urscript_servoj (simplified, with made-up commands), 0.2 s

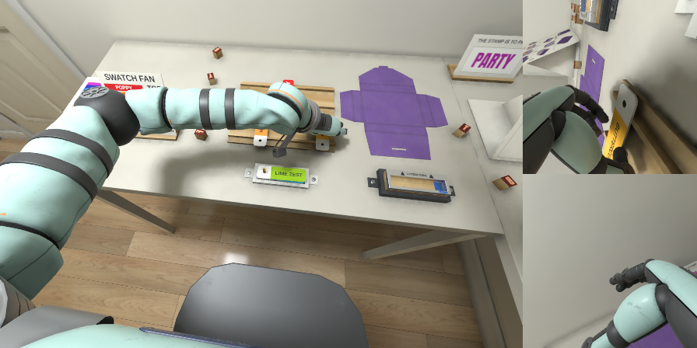R joints 87 85 -38 143 -156 93 -60, 488 -148 352, 58 70 -42, 78 -62 3, 81, tips 13 -10 103, 18 89 104, 3 90 105. L joints 80 32 -73 98 57 -51 6, 538 -85 15, 55 -4 -83, 2 100 -3, 22, tips 14 -15 91, 14 -63 92, 5 -37 62. Torso joints 166. Base. Camera 183 9 459, 44 9 -90, 13 -99 -3
right: servoj([1.5204, 1.4773, -0.6555, 2.5012, -2.7198, 1.6176, -1.0422])
right: rq_move(0)
right: set_thumb([0.013, -0.010, 0.103])
right: set_index([0.018, 0.089, 0.104])
right: set_middle([0.003, 0.090, 0.105])
left: servoj([1.4035, 0.5632, -1.2685, 1.7153, 1.0021, -0.8884, 0.0983])
left: rq_move(185)
left: set_thumb([0.014, -0.015, 0.091])
left: set_index([0.014, -0.063, 0.092])
left: set_middle([0.005, -0.037, 0.062])
set_torso([0.166])
set_base([0.000, 0.000, 0.0000])

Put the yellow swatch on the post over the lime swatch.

left: servoj([1.4031, 0.5619, -1.2689, 1.7143, 1.0006, -0.8889, 0.0978])
left: rq_move(190)
left: set_thumb([0.014, -0.018, 0.091])
left: set_index([0.014, -0.061, 0.092])
set_base([0.000, 0.000, -0.0004])
